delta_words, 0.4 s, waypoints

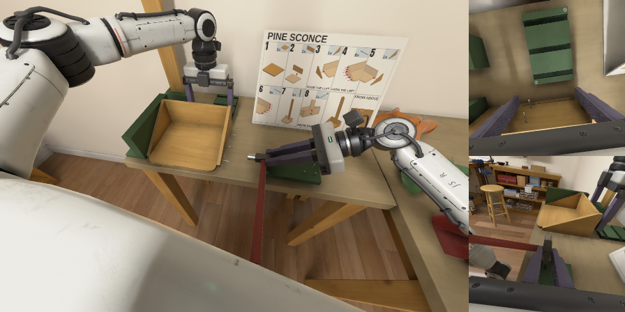R 105 361 275, -85 50 15, 17 0 99, 20. L -85 369 495, 0 100 -3, 98 0 -18, 128. Base. Head 20 52. Camera 415, 0 79 62, 100 0 0

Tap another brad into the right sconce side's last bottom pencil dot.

R up 1 tipaway 0 close 20 L left 2 down 30 near 9 cw 1 B500500501 E499500
